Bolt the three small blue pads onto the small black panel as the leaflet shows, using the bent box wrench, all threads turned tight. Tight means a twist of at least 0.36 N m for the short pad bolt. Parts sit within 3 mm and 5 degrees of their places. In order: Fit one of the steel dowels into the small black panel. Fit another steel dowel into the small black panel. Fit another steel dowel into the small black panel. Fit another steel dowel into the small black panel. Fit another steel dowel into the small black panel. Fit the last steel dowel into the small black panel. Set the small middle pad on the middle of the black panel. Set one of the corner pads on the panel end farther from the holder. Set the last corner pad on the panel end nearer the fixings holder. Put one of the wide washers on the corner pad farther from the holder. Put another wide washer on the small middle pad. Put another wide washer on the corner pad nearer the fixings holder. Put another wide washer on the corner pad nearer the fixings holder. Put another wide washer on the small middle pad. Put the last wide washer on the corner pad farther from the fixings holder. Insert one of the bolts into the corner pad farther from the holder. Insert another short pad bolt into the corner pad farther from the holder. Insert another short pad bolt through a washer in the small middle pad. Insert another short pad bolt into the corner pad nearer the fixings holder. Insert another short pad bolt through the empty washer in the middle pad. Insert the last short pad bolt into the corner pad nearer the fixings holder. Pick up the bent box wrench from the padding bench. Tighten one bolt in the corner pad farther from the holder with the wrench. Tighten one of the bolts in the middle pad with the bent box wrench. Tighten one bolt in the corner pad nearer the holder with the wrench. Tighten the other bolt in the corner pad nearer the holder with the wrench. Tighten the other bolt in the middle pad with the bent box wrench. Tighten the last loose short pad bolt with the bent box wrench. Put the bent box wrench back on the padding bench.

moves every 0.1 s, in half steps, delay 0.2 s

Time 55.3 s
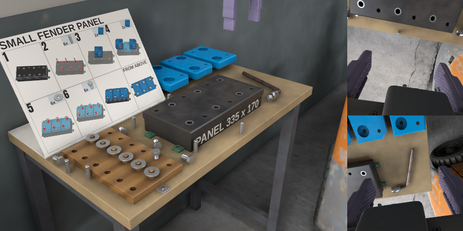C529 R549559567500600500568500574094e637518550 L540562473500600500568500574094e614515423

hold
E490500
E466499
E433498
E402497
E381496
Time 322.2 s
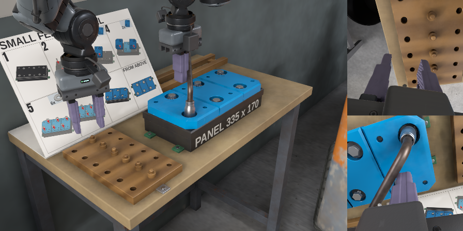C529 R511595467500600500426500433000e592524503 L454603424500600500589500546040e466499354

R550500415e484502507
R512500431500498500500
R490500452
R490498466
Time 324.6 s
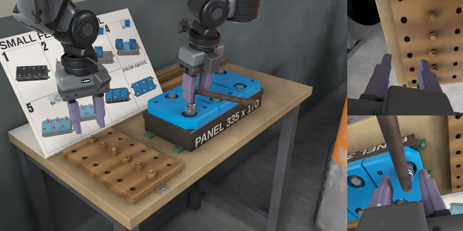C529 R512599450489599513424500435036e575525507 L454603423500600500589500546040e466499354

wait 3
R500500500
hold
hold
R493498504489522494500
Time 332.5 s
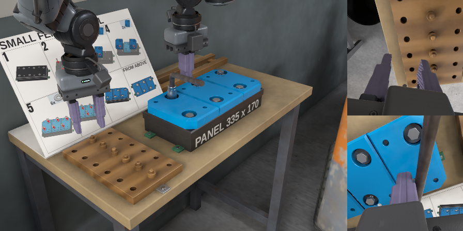C529 R504595466500600500417500444000e586525500 L454603423500600500589500546040e466499354

R396500556
R436500598500496500500
R489498620500496503500
R556500607501496501500
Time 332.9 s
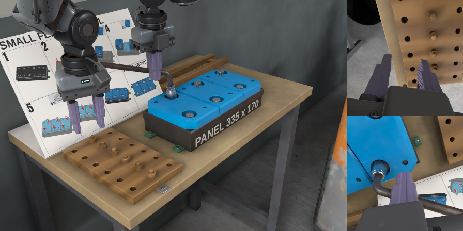C529 R484595476501600500419500442000e572525496 L453602423500600500589500546040e466499354

R602502569500496500500
R620504506500496500500
R609502447
R563500400500496500500
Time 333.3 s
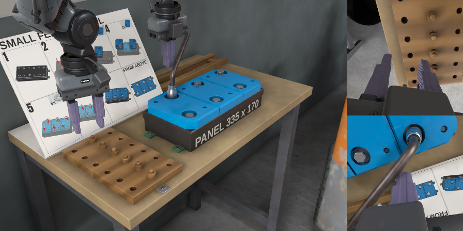C529 R503595491500600500421499439000e592525499 L454603424500600500589500546040e466499354

R508500380
R444500396501496499500
R399500433500496500500
R379498493499496501500
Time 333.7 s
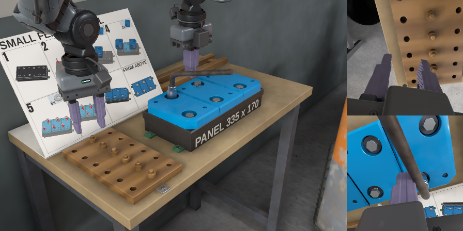C529 R506595469500600501422500437000e588525503 L454603423500600500589500546040e465499354

R391498553499496499500
R438498601499496499500
R493498621499496501500
R560502605501496501500
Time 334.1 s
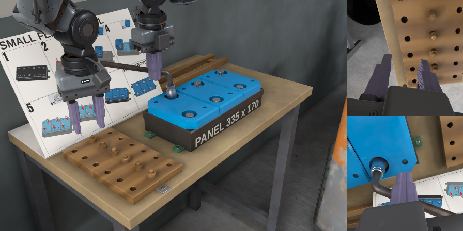C529 R484595477500600500424500435000e571525497 L453602423500600500589500546040e466499354

R604502567501496501500
R619502504500496500500
R607500444500496500500
R560500397500496500500
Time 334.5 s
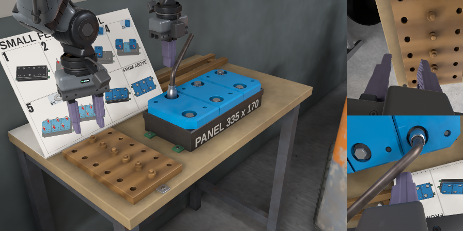C529 R503595491500600500426499433000e592525500 L454603424500600500589500546040e466499354

R506500380501496499500
R440500397501496499500e417514476
R395500437500496500500e394512448
R381498496497496500500e401504456
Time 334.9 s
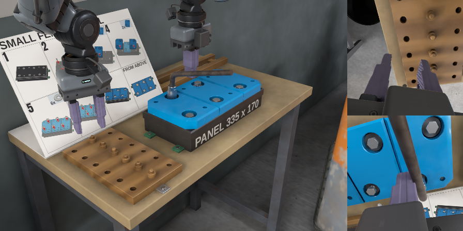C529 R505595469500600501428500430000e588525502 L454603424500600500589500546040e466499354

R393498559500496500500e422496477
R443498606500496500500e470498500
R499498619
R563502603500496500500
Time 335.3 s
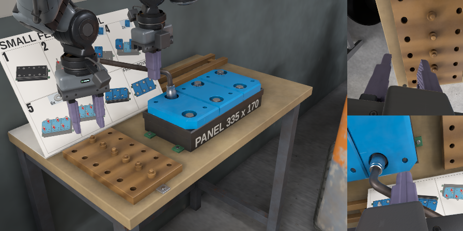C529 R484594477500600500431500428000e572525497 L453602423500600500589500546040e466499354

R605502563
R620502500500496500500
R605500440500496500500
R553500396500496500500
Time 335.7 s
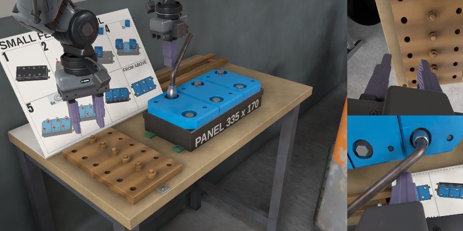C529 R504595490500600500432500426000e592525500 L454603424500600500589500546040e465499354

R497500380500496500500
R435500402500496500500
R395500440500496500500
R381498502500496500500
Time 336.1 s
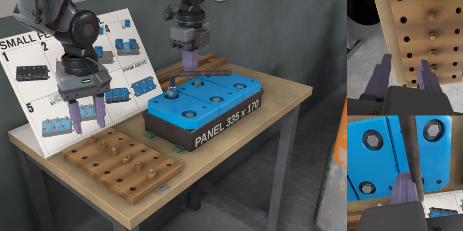C529 R505595468500600500435500424000e588525502 L454603423500600500589500546040e465499354

R397498563500496500500
R447498607
R506500620499496501500
R570502599500496500500
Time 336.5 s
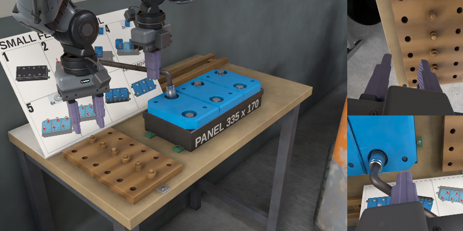C529 R484594478500600500437500423000e572525498 L453602423500600500589500546040e466499354

R608502558500496500500
R616502496500496500500
R603500440500496500500
R563500424
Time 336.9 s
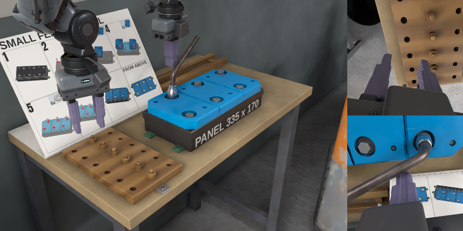C529 R504595490500600500439499421000e592524501 L454603424500600500589500546040e466499354

R526500434501498499500
R499500449
R493496463
R498480483
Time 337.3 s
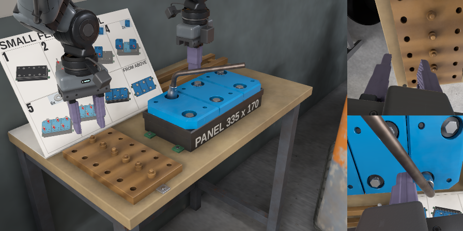C529 R512595476500600501441500420000e596523506 L454603423500600500589500546040e465499354

R497464500499498501540
R481464506504494507500
R464474506509488513500
R452486510511484517500
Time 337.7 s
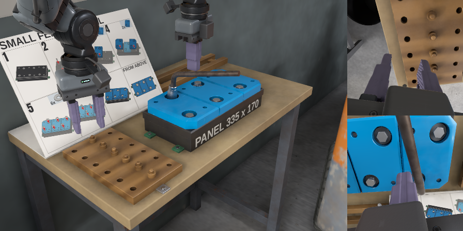C529 R511589474497600501442500418000e595524507 L454603423500600500589500546040e465499354

R456496511511484517500
R474500508507490510500
R491500503501498504500
hold
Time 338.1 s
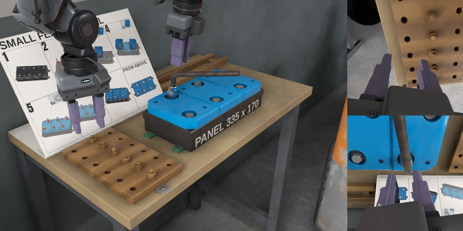C529 R502587477486599508451500413038e587523518 L454603424500600500589500546040e466499354

hold
hold
hold
R500526500501502499500
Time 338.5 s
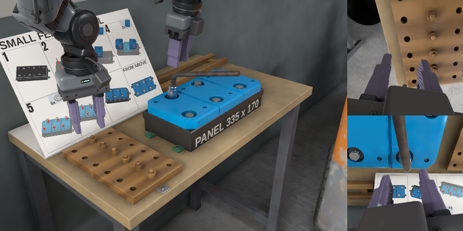C529 R502587476485599508451500413040e587523518 L454603423500600500589500546040e466499354

R499548501501504499500
R499552501500504500500
R500544500500502500460
R500526500
